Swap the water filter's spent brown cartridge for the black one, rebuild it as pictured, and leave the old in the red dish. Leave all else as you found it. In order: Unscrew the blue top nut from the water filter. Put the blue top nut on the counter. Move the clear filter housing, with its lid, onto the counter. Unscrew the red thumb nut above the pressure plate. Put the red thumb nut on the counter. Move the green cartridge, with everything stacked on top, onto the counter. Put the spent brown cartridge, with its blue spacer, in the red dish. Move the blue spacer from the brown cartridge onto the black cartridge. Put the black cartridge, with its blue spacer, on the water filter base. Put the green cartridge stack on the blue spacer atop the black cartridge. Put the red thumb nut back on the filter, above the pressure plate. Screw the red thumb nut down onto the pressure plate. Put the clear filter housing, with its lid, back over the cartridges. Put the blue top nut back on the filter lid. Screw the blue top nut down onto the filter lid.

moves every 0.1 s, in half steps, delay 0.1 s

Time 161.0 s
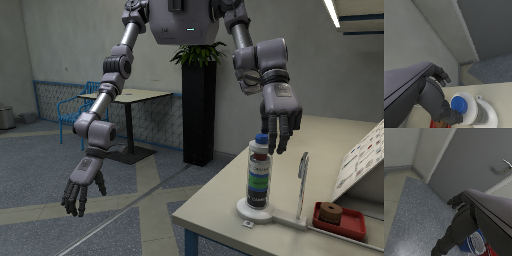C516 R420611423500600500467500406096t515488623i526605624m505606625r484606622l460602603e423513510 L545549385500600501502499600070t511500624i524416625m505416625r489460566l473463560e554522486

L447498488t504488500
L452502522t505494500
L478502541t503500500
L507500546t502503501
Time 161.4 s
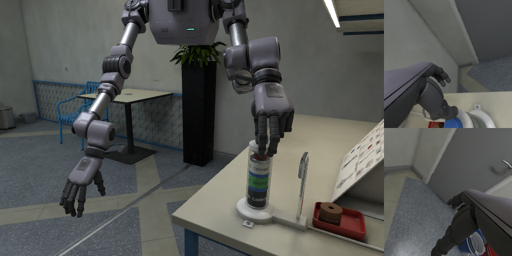C516 R419611422500600500467500406096t515488623i526605624m505606625r484606622l460602603e422513510 L536549385500600500503500600056t513487624i524416625m505416625r489460566l473463560e547524487

L534500532
L551502511t499505500
L548500480t495504500
L535498455t492498500
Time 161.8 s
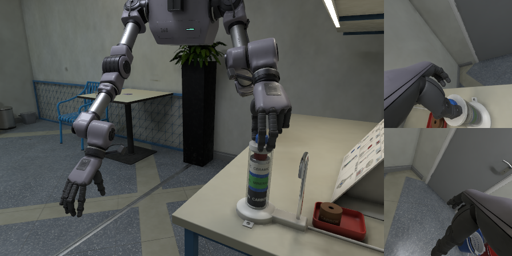C516 R419611423500600500467500406096t515488623i526605624m505606625r484606622l460602603e422512510 L542549390499600500502500600067t520498624i524416625m505416625r489460566l473463560e555524490

L501496446t493490500
L469494450t499487500
L465498472t503488501
Lt505494500
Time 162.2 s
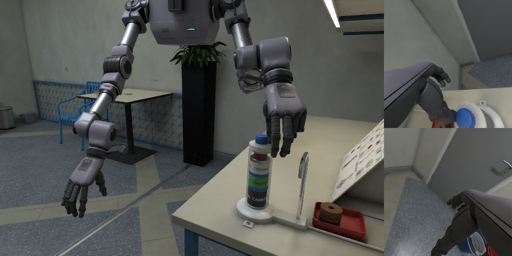C516 R420610422500600500467500406096t515488623i526605624m505606625r484606622l460602603e423513510 L541548381499600500503500600060t511491624i524416625m505416625r489460566l473463560e550521483

Lt503500500
Lt502502500
Lt501503500
hold
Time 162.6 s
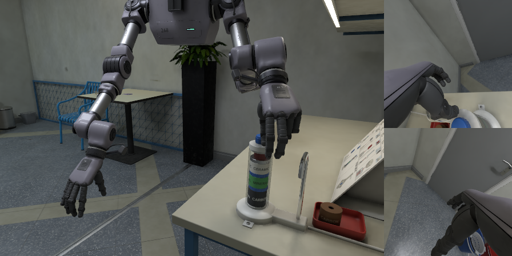C516 R420611422500600500467500406096t515488623i526605624m505606625r484606622l460602603e423513510 L541549381500600500503500600058t514489624i524416625m505416625r489460566l473463560e550521483

L490500507
L470500519
L470500533
L491500548
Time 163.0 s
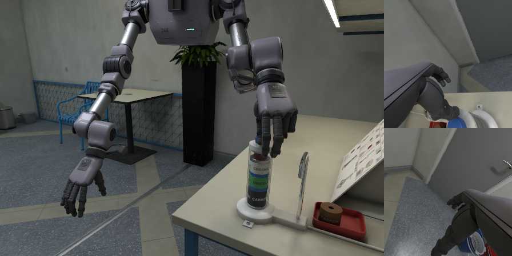C516 R420611422500600500467500406096t515488623i526605624m505606625r484606622l460602603e423513510 L537548383500600500503500600059t515490624i524416625m505416625r489460566l473463560e547523486

L523500543
L546500522
L550500492t498501500
L542498463t495498500
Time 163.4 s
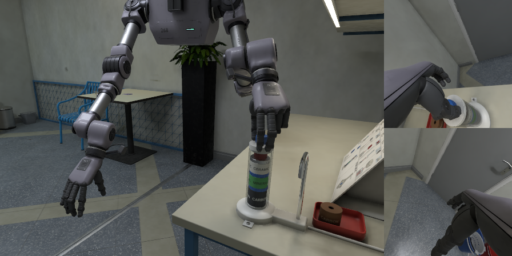C516 R419611422500600500467500406096t515488623i526605624m505606625r484606622l460602603e422513510 L541549391499600500502500600065t520495624i524416625m505416625r489460566l473463560e555525491

L516496448t494492501
L478494446t497488501
L454496469t502488501
L445500505t504493500
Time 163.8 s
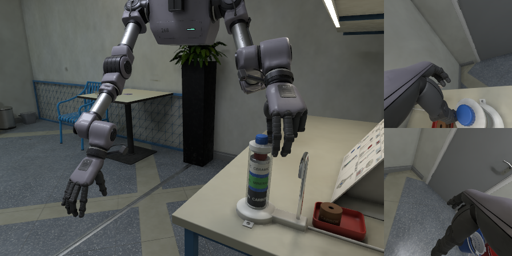C516 R420610422500600500467500406096t515488623i526605624m505606625r484606622l460602603e423513510 L542548381499600500503500600060t511491625i524416625m505416625r489460566l473463560e550521484

L466502533t503499500
L492500546t502503500
L522500540
L543500521t500504500
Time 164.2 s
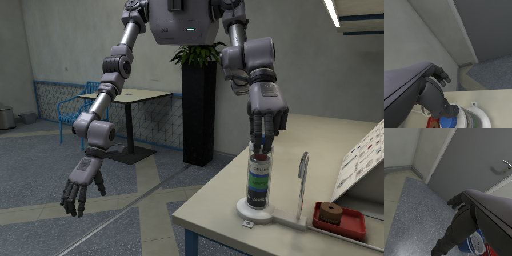C516 R419611422500600500467500406096t515488623i526605624m505606625r484606622l460602603e423513510 L536548389500600500502500600057t516488625i524416625m505416625r489460566l473463560e550525490

L550500494
L545500467t494501499
L519496449t493493500
L480492445t495487500
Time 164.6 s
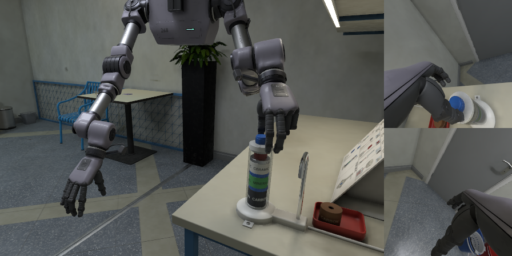C516 R420611423500600500467500406096t515488623i526605624m505606625r484606622l460602603e423513510 L545549387500600501502499600070t514501624i524416625m505416625r489460566l473463560e555523487

L453496467t501488500
L445500503t504492500
L464502533t504498500
L494500545t503502501
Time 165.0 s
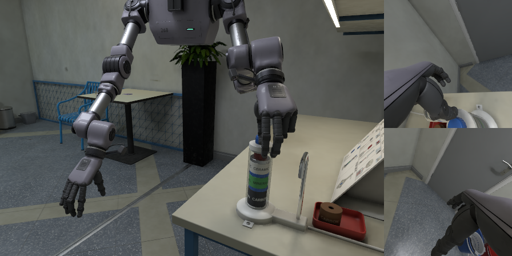C516 R419611422500600500467500406096t515488623i526605624m505606625r484606622l460602603e422513510 L536548383500600500503500600057t512488624i524416625m505416625r489460566l473463560e547523486

L522500542
L544502523t500504500
L550500494t497503500
L544498465t494501500
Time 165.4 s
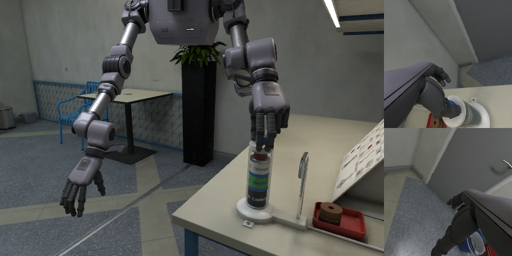C516 R419611422500600500467500406096t515488623i526605624m505606625r484606622l460602603e422512510 L541549391499600500502500600064t520494624i524416625m505416625r489460566l473463560e555525491

L516496448t493493500
L480494445t496488500
L454496469t502487500
L445500503t505491500
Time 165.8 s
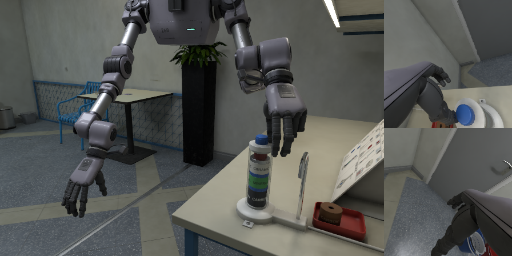C516 R420611422500600500467500406096t515488623i526605624m505606625r484606622l460602603e423513510 L542548382500600500503500600061t509492624i524416625m505416625r489460566l473463560e550521484

L466502533t504497500
L492500546t503501501
L522500540t502503501
L544500523t500505500
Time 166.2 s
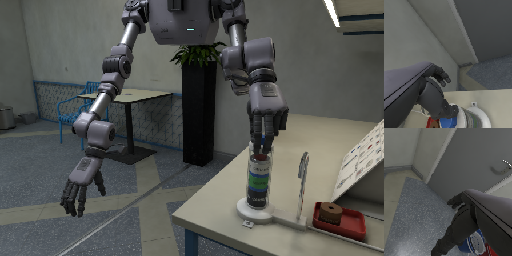C516 R419611422500600500467500406096t515488623i526605624m505606625r484606622l460602603e422513510 L536548387500600500502500600056t515487624i524416625m505416625r489460566l473463560e548525488

L550500494
L544498465t493502500
L518496447t492494500
L480494445t495488500
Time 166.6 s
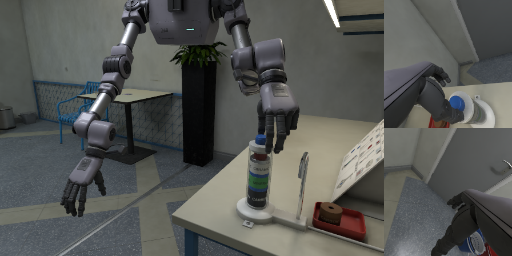C516 R420611423500600500467500406096t515488623i526605624m505606625r484606622l460602603e423513510 L545549387500600501502499600070t514501624i524416625m505416625r489460566l473463560e555522487

L453496467t501487500
L445500503t505491501
L464502533t504497500
L495500547t503501500
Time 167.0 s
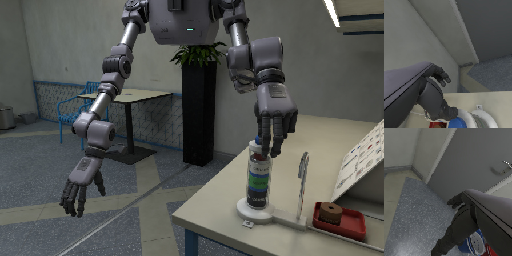C516 R419610422500600500467500406096t515488623i526605624m505606625r484606622l460602603e423513510 L537549382500600500503500600058t512488624i524416625m505416625r489460566l473463560e548522484

L518500549t502503500
L536500546t500505500
L536500533t498505500
L521500515
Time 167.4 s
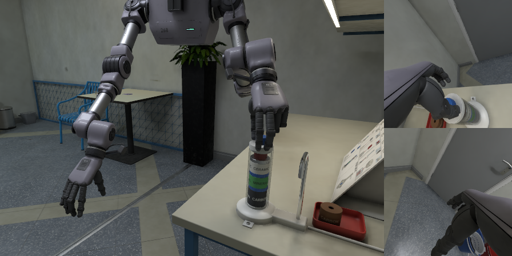C516 R419611422500600500467500406096t515488623i526605624m505606625r484606622l460602603e422512510 L539549393500600500502500600059t516489624i524416625m505416625r489460566l473463560e553526493

Lt499500500
hold
hold
L498500507
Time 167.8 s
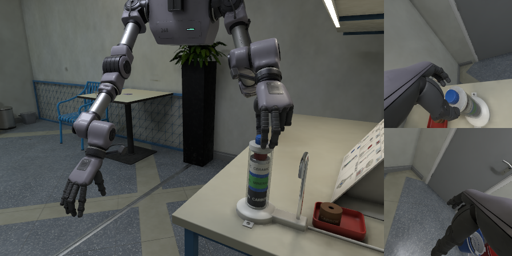C516 R419611422500600500467500406096t515488623i526605624m505606625r484606622l460602603e423513510 L542549395500600500503500600061t515491624i524416625m505416625r489460566l473463560e557527495

L496500514500492500500t500497500i500502500m500501500
L497502511500458500500t500494500i499506500m500505500
L499502502500424500500t500491500i499509500m500508500
L496500499500408500500t500495500i499505500m500510500
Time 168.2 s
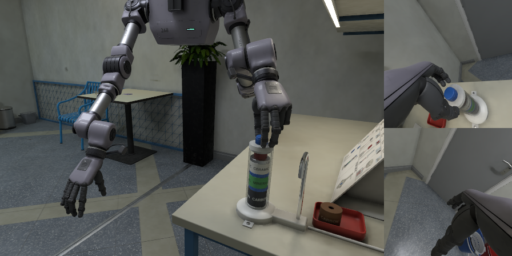C516 R420611422500600500467500406096t515488623i526605624m505606625r484606622l460602603e423513510 L542549397499600500482500598054t515488624i524419625m505419625r489460566l473463560e549529496

L498498499502402499500t500496500i500504500m500504500
L499498498501400498500t500497500i500504500m500504500
L499498498501400498500t500497500
L498500499501402498500t500501500i500499500m500500501
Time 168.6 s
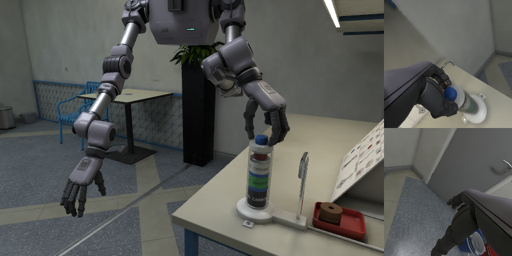C516 R420611422500600500467500406096t515488623i526605624m505606625r484606622l460602603e423513510 L541549397499600500421499561041t515482624i523425625m505426625r489460566l473463560e532524488

L500500500501410498500t501496500i500501500m500502500r500500499l500500499
L500498500499444498500t500499500m500501500r500499500l500499500
Li500501500r500499500l500499500
Lt500494499i500503500m500503499r500500499l500500499
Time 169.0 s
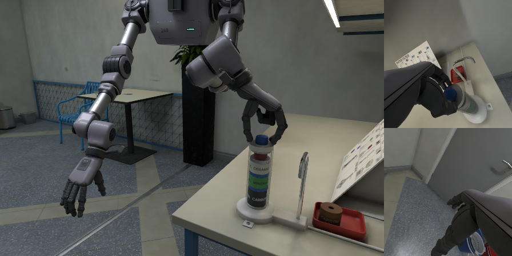C516 R420611422500600500467500406096t515488623i526605624m505606625r484606622l460602603e423513510 L541549397500600499401500513038t515480624i523427625m505428625r489460566l473462559e527518480

L500500500502500499500t500498500i500502500m500501500r500501500l500501500
Lt500495500i500505500m500504500
Lt500494501i499507501m500507501r500500501
Lt500490500i499510500m500510500
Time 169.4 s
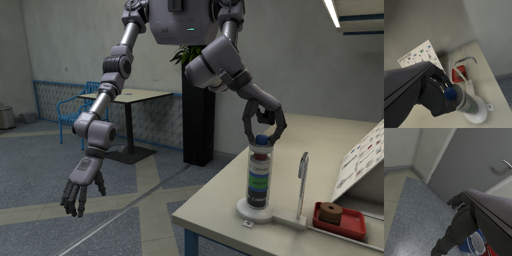C516 R420611422500600500467500406096t515488623i526605624m505606625r484606622l460602603e423513510 L541549397500600500401500513031t515476624i523430625m505430625r489460566l473463559e527517479

Lt500489500i499511500m500510500
Lt500498499i500500499m500500499r500500499
Lt501493497i500501498m500501498r500500497l500499498
Lt502488496i500503498m500503497l500500497
